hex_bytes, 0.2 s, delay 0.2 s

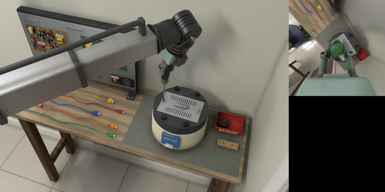R 74 673 749, -17 94 29, 83 -2 56, 32. Base. Camera 986, 0 73 68, 100 0 0

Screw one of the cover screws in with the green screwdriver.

8067EF8036577F5CB5FFF800800800
